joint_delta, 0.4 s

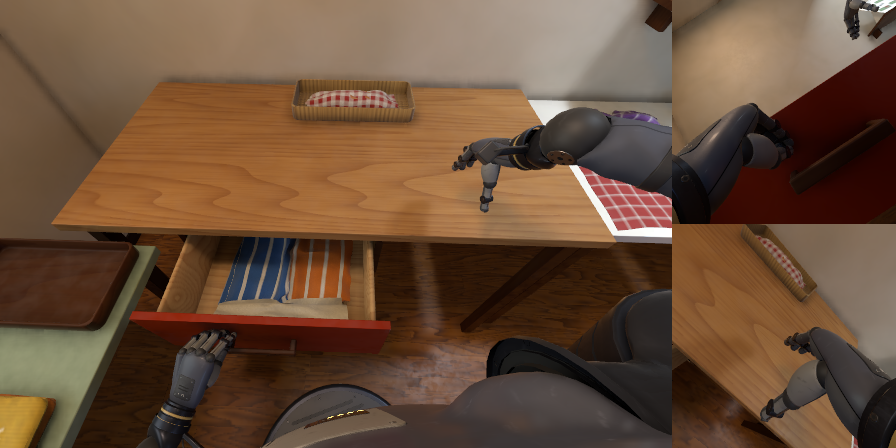R joints 78 97 -88 127 59 -54 47, 429 -417 968, 0 0 -100, 99 -12 0, 96, tips 15 -12 123, 21 106 124, 4 106 126, -13 107 122, -28 104 102. L joints 29 52 -110 95 -106 -71 148, 351 145 748, 69 -51 -52, -42 31 -86, 0, tips 15 -42 124, 21 -53 125, 4 -49 124, -12 -47 120, -27 -53 109. Torso joints 703. Base. Head -18 54. Camera 118 -23 1405, 56 -18 -81, -31 -95 0

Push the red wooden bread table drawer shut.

R500497500497501499499500t500500501i499500501m500500500r500500500l500500500 L539464512469538532512500t501496498i500503499m500498501r500496501l500500500
